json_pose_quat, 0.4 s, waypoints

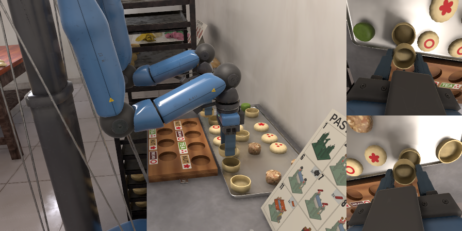R 424 -146 76, 1 0 -100, 0 -100 0, 48. L 411 160 76, 1 0 -100, 0 -100 0, 48. Base. Camera 242 -934 544, 3 91 -40, 100 -6 -7
{"right": {"position": [0.424, -0.146, 0.076], "rotation": [0.001, 1.000, 0.000, 0.003], "gripper": 0.048}, "left": {"position": [0.411, 0.160, 0.076], "rotation": [0.000, -1.000, 0.000, -0.005], "gripper": 0.048}, "base": [0.000, 0.000, 0.000]}

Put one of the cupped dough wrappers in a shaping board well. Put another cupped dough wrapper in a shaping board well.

{"right": {"position": [0.347, -0.131, 0.074], "rotation": [0.000, 1.000, 0.000, 0.000], "gripper": 0.045}, "left": {"position": [0.342, 0.142, 0.074], "rotation": [0.000, -1.000, 0.000, 0.000], "gripper": 0.045}, "base": [0.001, 0.000, 0.000]}
